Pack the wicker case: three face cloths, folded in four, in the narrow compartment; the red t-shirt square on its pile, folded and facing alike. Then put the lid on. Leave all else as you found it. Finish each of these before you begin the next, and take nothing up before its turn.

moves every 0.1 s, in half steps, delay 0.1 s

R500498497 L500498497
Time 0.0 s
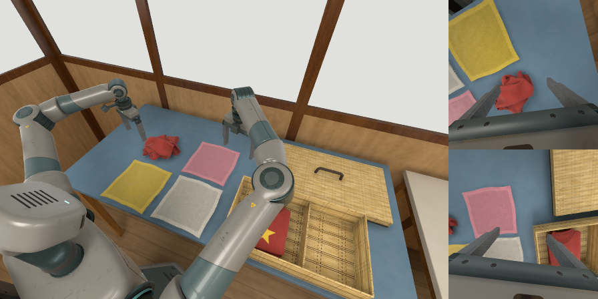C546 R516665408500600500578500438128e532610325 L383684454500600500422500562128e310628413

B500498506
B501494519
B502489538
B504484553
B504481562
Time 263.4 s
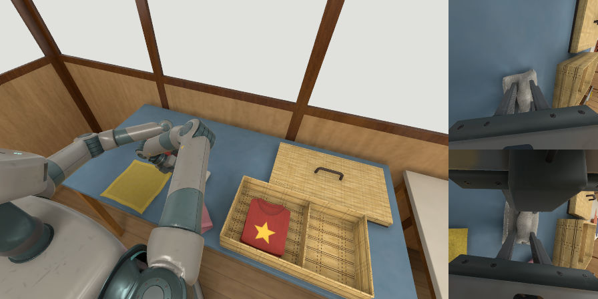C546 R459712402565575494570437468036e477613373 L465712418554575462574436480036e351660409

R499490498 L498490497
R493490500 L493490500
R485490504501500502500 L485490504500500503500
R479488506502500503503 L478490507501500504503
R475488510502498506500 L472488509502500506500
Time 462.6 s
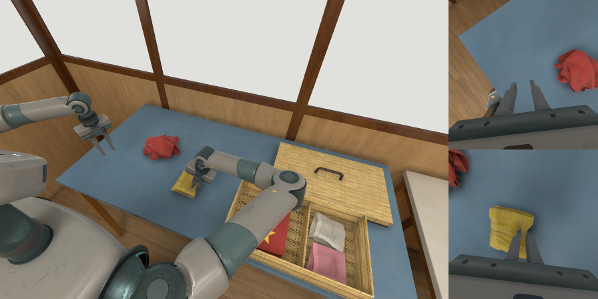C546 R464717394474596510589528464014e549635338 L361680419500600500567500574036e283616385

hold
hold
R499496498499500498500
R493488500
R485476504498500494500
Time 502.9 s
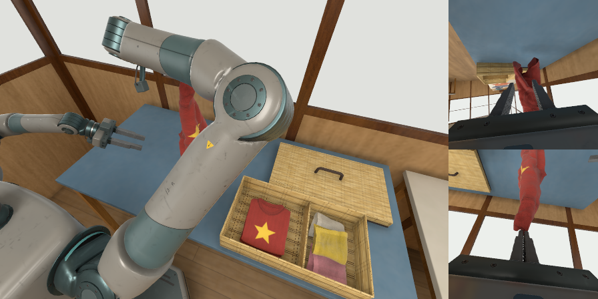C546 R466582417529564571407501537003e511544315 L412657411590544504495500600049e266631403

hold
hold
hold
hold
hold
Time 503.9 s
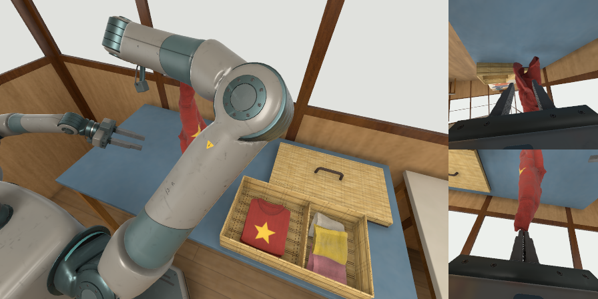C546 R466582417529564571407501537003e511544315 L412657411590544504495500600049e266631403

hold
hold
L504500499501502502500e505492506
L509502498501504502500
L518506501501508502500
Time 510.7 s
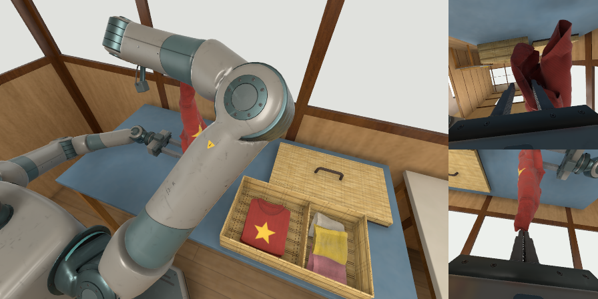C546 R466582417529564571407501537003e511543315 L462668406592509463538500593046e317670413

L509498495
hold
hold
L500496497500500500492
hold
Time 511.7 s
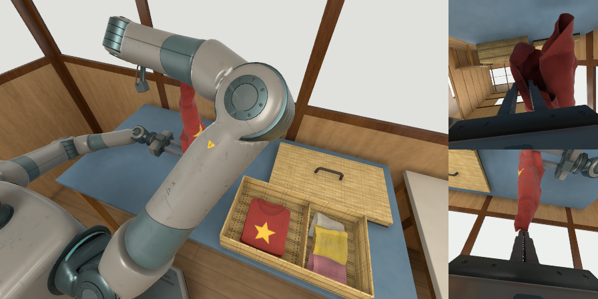C546 R466582417529564571407501537003e511543315 L463668405592509462538500593029e318670414

hold
L499498498500500500490
L499498498500500500490
hold
hold
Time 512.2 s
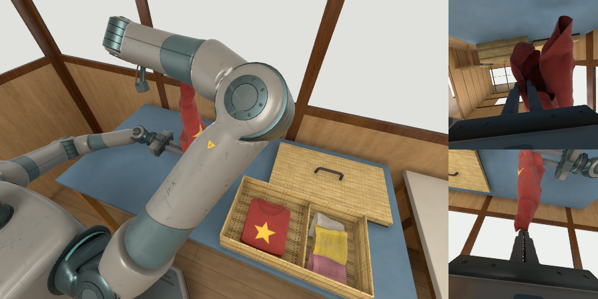C546 R466582417529564571407501537003e511543315 L463668405592509462538500593019e318670414

L500498497500500500491
L500498497500500500491
hold
hold
L499498498500500500495
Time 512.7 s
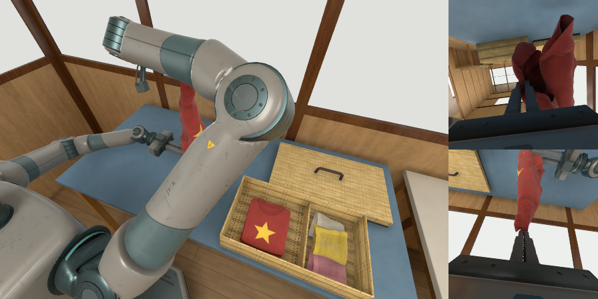C546 R466582417529564571407501537003e511543315 L464668405592509462538500593010e318670414

L499498498500500500495
hold
hold
hold
hold
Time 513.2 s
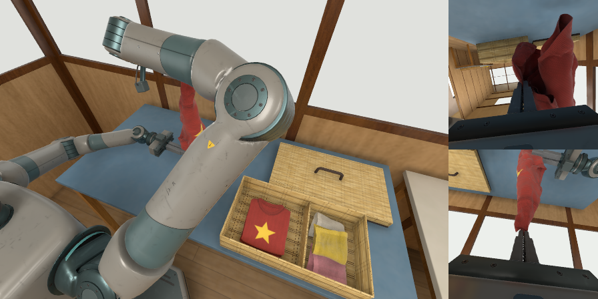C546 R466582417529564571407501537003e511543315 L463668405592509462538500593003e318670414

hold
hold
hold
hold
hold
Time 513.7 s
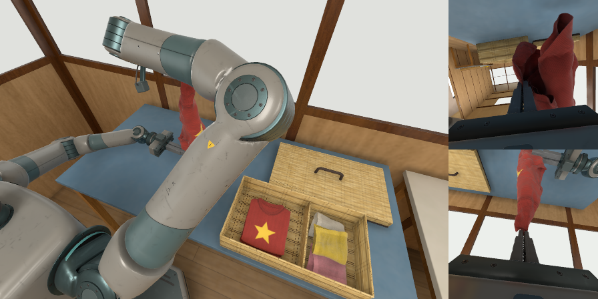C546 R466582417529564571407501537003e511543315 L463668405592509462538500593003e318670414

hold
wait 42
R502496496 L490492500501500502500
R505494494 L481482505502500506500
R513490490 L463468514506500511500e467442523
R520488487 L449454522507500515500e455416530
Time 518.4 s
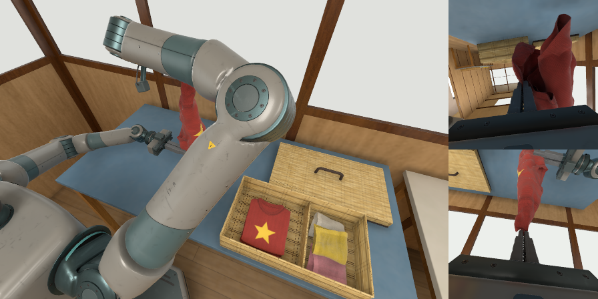C546 R467582417529564571407501537003e512544314 L461666406592511463538500593003e316666415

R529484485 L434440528509500521500
R533484484 L424430533510500525500
R537482482 L418424535512500529500
R538484481 L415420537513500530500
R538484481e520510474 L420418537513500530500e455380510
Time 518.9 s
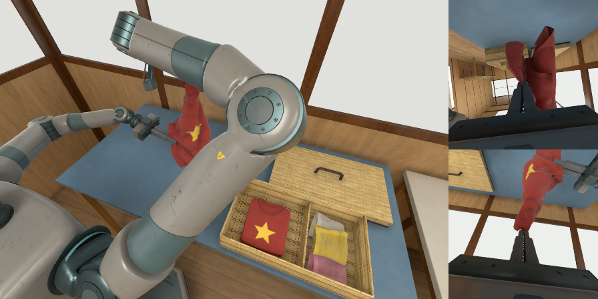C546 R474579414529564571407501537003e516546309 L445652414589530465537500593003e303641421

R537488482e519510475 L426418535513502530500e466386506
R535492483501502502500e519510478 L436422529512502529500e481396505
R532498486501502504500 L447424526512500529500
R529508485500502507500 L457426526516498528500
R529520485500502513500 L461422528520496530500
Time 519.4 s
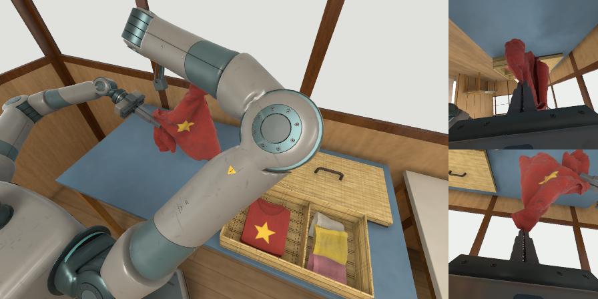C546 R480577411528565571408499538003e520547304 L433638420581549468537500593003e297623421

R531530484501504517500 L465418530526494530500
R531538484501506524500 L465414530529490531500e518388494
R531544484500508530500 L466412531532490531500e519384488
R531550484500508533500 L467412533533488530500
R529554485498508534500 L470414533535488529500
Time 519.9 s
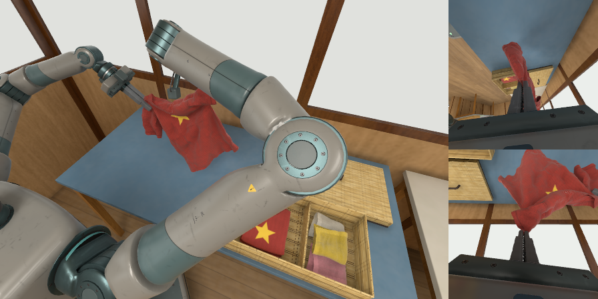C546 R487586408519569570411482542003e530557299 L424618428567573486533488594003e300596420

R527556486498508534500 L473416531536488528500
R526554488497510532500 L476422528535488526500
R523550487499510531500e533546477 L478428527533490523500
R519544488498508527500 L480438523530490520500
R514538492498506524500 L483446521525492516500
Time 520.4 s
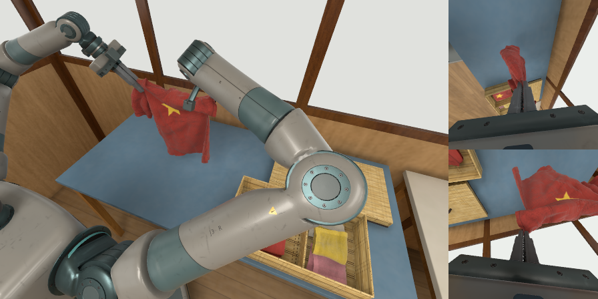C546 R493598406507573568420463548003e538568294 L420603434553584510529470591003e305578415

R510528493499504518500 L487460513520494513500
R506520495500504513500 L492472509513496507500
L494486505508498504500
hold
hold
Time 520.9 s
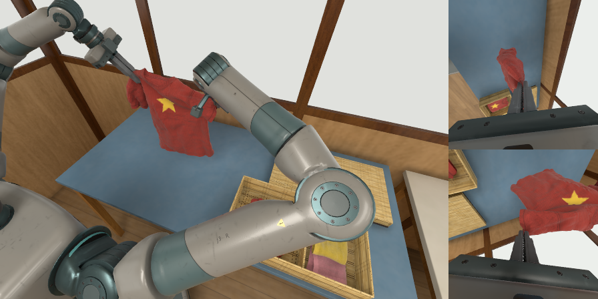C546 R495602405502573568425456550003e541572292 L418597437548586520528463589003e308572413

hold
hold
hold
hold
hold
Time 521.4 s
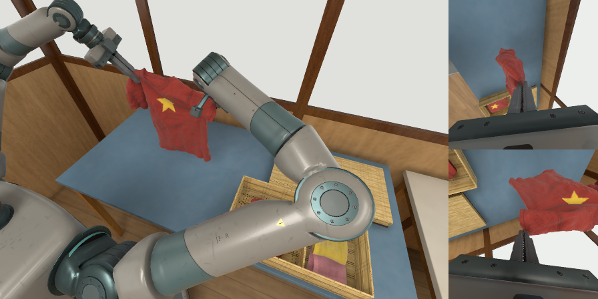C546 R495602405502573568425456550003e541572292 L418597436548586520528463589003e308572413

R496496498
hold
hold
R497498500
hold
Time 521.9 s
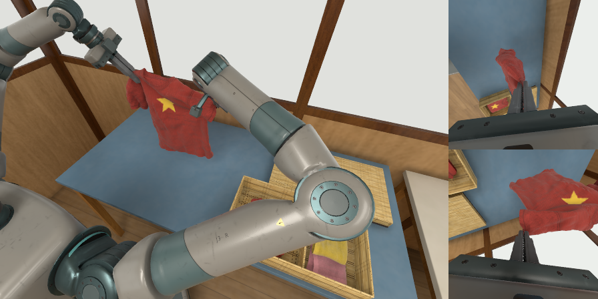C546 R495602405502573568425456550003e540572292 L418597436548586520528463589003e308572413

hold
hold
hold
hold
hold
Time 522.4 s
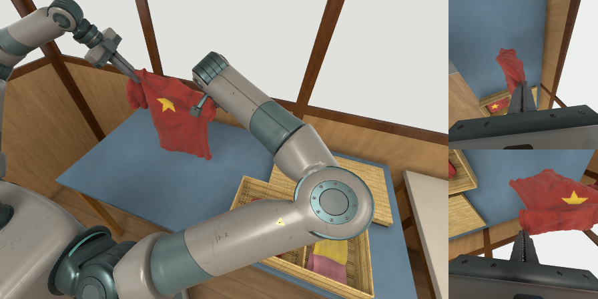C546 R495602406502573568425456550003e540572292 L418597437548586520528463589003e308572413

hold
hold
hold
hold
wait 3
R502500506 L502498506e507496500
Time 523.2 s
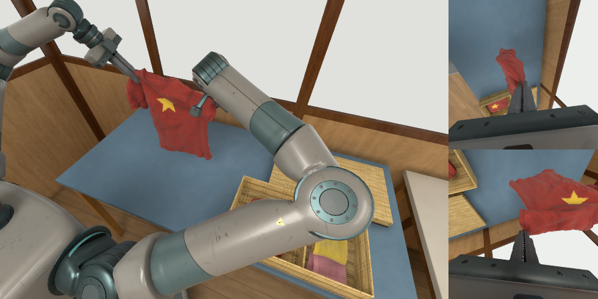C546 R495602406502573568425456550003e540572292 L418597437548586520528463589003e308572413

R505502516498500501500 L505500516501500502500
R511508534 L512504536504498502500
R517514552500498503500 L517508552505498504500
R525520572499498506500 L523512573506498505500
R530524585e491512557 L527514585509498505500
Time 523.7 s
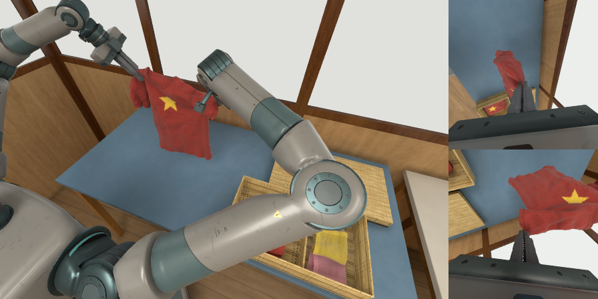C546 R497604414500574567426455550003e540573297 L421598445546586522528462588003e313572415

R532528597499498506500e487512568 L533516596509496505500
R535532602499498506500e485516575 L534518603510496507500
R535534604499498506500e484522581 L535522607510496507500
R536538606501498504500e481526583 L535524607512496506500
R535540602501500504500 L535524602512496506500
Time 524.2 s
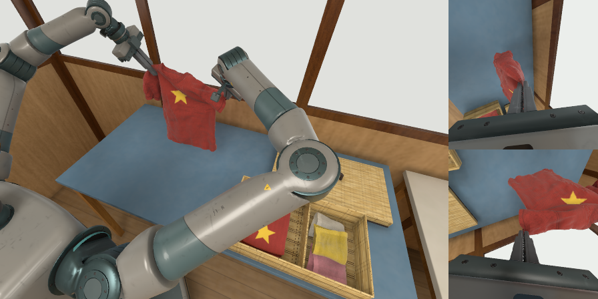C546 R505612436495575565427453549003e537576313 L429603467541587528529458586003e327574418

R533540596501500504500 L533526596511496504500
R527540585501500504500 L527526585509496505500e573516507
R523542573501498504500 L523528573508498504500e565516506
R517542555 L517528555508498504500
R512540536 L511528537
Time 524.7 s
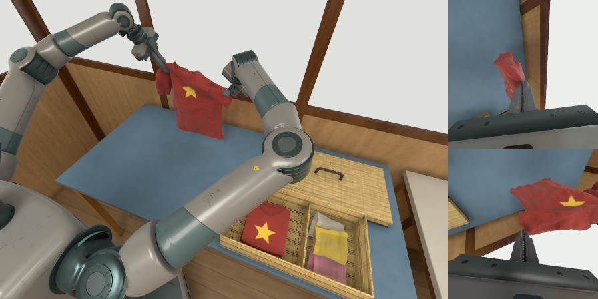C546 R511621454492576565428451549003e533583327 L435610485537587534529455584003e340577419

R505538516 L504530515
R498540501 L497534500
R494544489 L491540489
R491548482 L490544480498500501500
R489550476 L488550474
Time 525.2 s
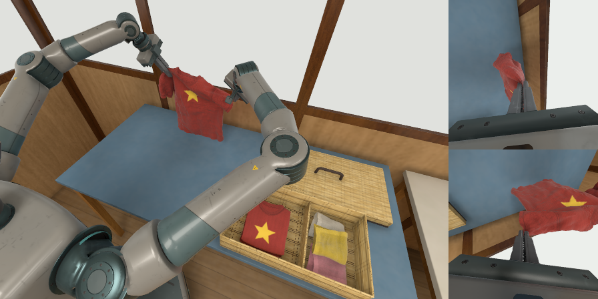C546 R512631455492575566428450548003e534588327 L435618486536586535529454584003e339581421

R489550473 L487554470496500501500
R488552471 L484556467e472522509
R484552469498500501500 L485554464496500501500
R484552467e512516486 L482556461
R485552464 L483556458497500502500
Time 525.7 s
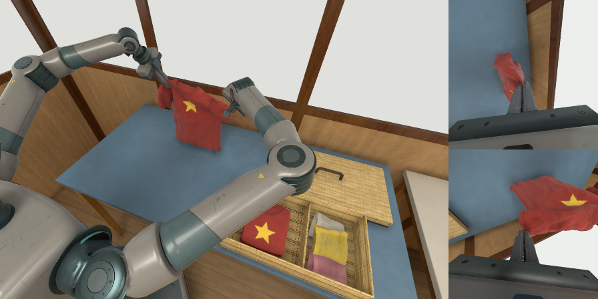C546 R509642449492575565428450549003e538592323 L433629479535587533529456585003e332585423

R484552459 L479558456
R480554455498498501500 L478558451497500502500
R478556449497498502500 L476560445497500502500
R475556444 L475562438
R474558440495498504500 L473564435498500504500e471516502
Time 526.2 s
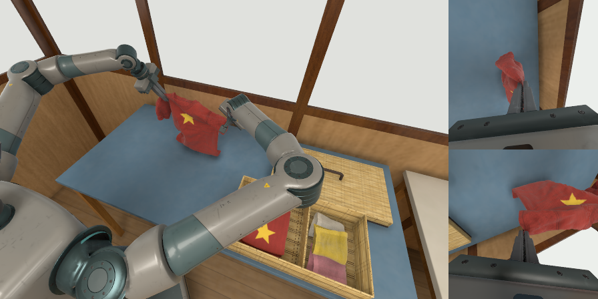C546 R506653441491576565428450549003e541595318 L429641470534588532529458586003e326589423

R474558437 L472564434498500504500
R473556435495498504500e515522473 L470564432498500504500
R472556434495498504500e515520471 L471566429498500504500
R472556434495498504500e514520472 L470566428496500505500
R472558434494498505500 L470564428496500505500
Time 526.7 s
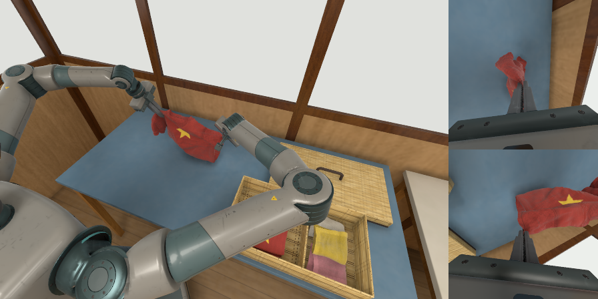C546 R500667427488578562429450549003e546600309 L423657455531590532530459586003e317594423

R473556435 L470564428498500507500
R473554435495498504500 L471564429
R474552437495498504500 L472562431498500504500
R475552441494498505500 L472560434496500505500
R475550444e508524481 L472560434
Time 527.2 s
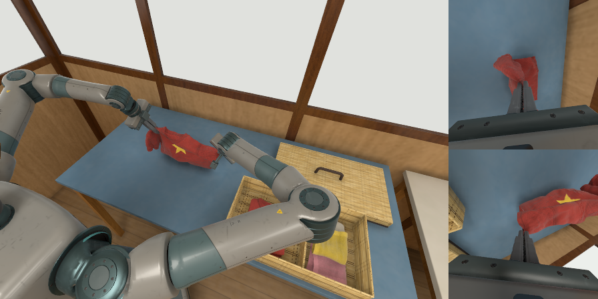C546 R495678413485579559430450550003e549606303 L417671440527591530532461587003e314599424

R476552443495498504500e505518484 L472562434496500505500
R475554441494498505500e507522482 L470564432495500504500e498528504
R474556440494498505500e507526482 L470568428495500506500e502528506
R474556437491498505500 L468568426495500506500e505532506
R474556437492498503500 L469570423495500506500e508536507
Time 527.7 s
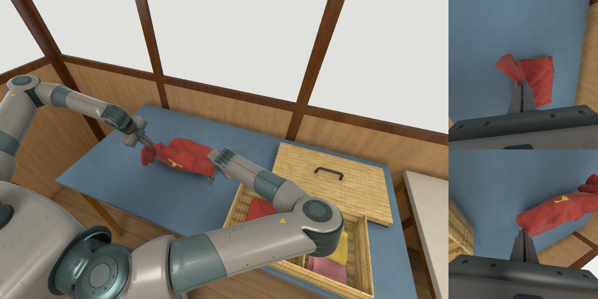C546 R490690401482581555431450552003e550611298 L411685426524593528533465588003e314605425

R474556437491498505500 L468570426494500505500
R475554441492498506500 L470566428494500505500
R476550445494498505500 L470562432494500505500
R477546450494498505500 L474556437494500505500
R480540455495498504500 L479548446494500505500
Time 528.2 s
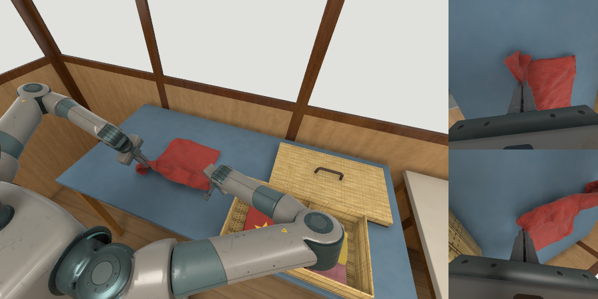C546 R486701390479583551431450553003e551617294 L405698412521595525534469589003e315612426

R484532462495498504500e499512496 L482542453
R488522471 L485530464498502504500
R490514480 L489520476
R493508488497500500500 L492510486498500501500
hold
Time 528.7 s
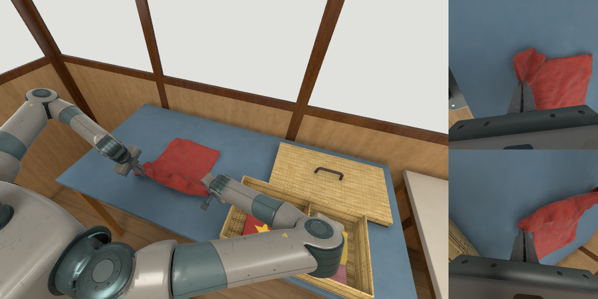C546 R483707383477584549432450554003e552620292 L402705404518596522535472589003e317618427

hold
R497498500500500500500
hold
R499498498
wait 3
R498498497500504500500 L499500498502500499500
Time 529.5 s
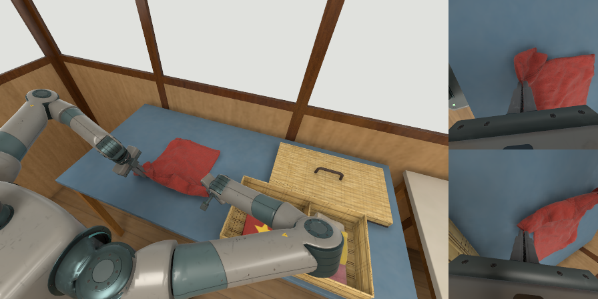C546 R483708383477585548432451554003e552620292 L402706404518596522535473590003e317619427

R496500495501508502500 L498502497
R495500491501514502500 L495506494504500499500
R495502486501520504500 L493508490506500498500
R493504485501526504500 L493512488508500497500
R492504483502532506500 L492514486508500497500
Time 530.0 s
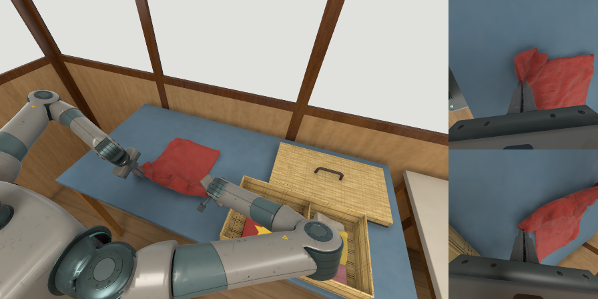C546 R482708381481584551439449561003e552623290 L402707403519595525534470589003e318621427

R493506480502536506500 L492516486508500497500
R491506479503538508500 L492516486509500495500
R491504479503536508500e497528502 L493516485509500495500
R491504479505534509500e496528501 L493514485510500497500
R491504482503532508500e498524507 L492514486508500497500
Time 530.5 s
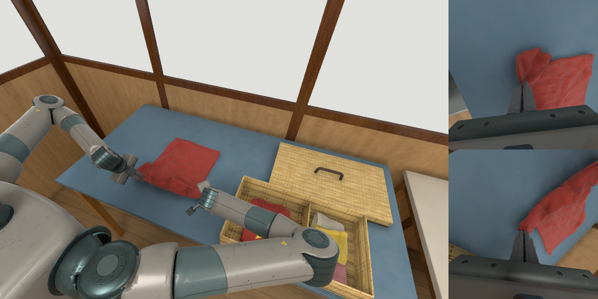C546 R481709377490582556460445573003e551630289 L400711400522593531533463587003e319626427

R492504483505528506500 L493510488508500497500
R493502488504522505500 L495508491
R495500491502514503500 L495506494
R498500494501508502500
hold
